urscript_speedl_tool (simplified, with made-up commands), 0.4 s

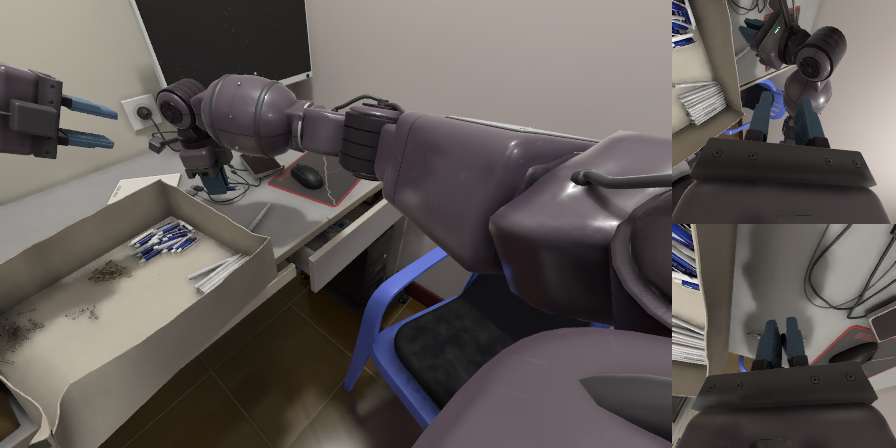R -253 367 534, 7 100 0, 0 0 100, 10. L -330 178 406, 54 53 66, 32 -85 42, 30. Camera 443, 0 67 75, 100 0 0

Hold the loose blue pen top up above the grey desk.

right: speedl(in_tool([-0.031, 0.009, -0.059, 0.16, -0.26, 1.21]), a=5)
right: rq_move(255)
left: speedl(in_tool([0.000, 0.000, 0.000, 0.00, 0.00, 0.00]), a=5)
left: rq_move(173)
